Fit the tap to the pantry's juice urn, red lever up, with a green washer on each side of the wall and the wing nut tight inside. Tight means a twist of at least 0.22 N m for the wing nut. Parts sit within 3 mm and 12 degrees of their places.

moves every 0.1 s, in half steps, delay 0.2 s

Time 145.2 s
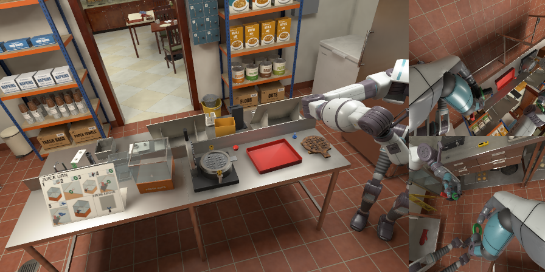C537 R681686437564560549511556418014t525533634i526580635m509555583e626682536 L729709408456492589529404505010t523464653i524423654m509444579e872671389

B525523450
B529526444
B532528437
B535531431
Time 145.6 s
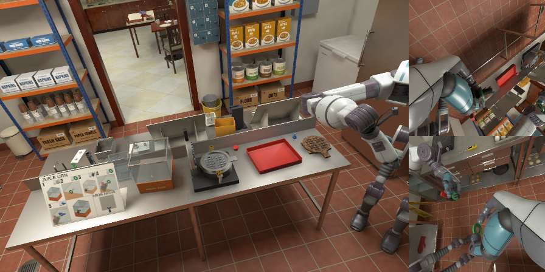C537 R670686439569560541501556417014t525533634i526580635m509555583e628682544 L715709405466491594529404502010t523464653i524423654m509444579e855671370

B538533426
B540535422
B542535418
B544536416
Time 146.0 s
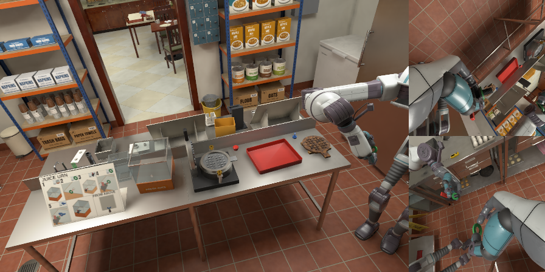C537 R654686446575560527486555418014t525533634i526580635m509555583e632682557 L691709404485492598529404496010t523464653i524423654m509444579e822671343

B545537414
B545538414
B544538413
Lt502478493 B543537415
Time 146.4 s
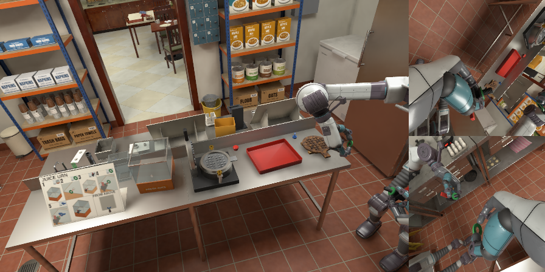C537 R635686459579560509467556424014t525533634i526580635m509555583e640682572 L661709409508491599527404490010t523464653i524423654m509444579e775671319

B542536417
B541535420
B539534424
B537532428
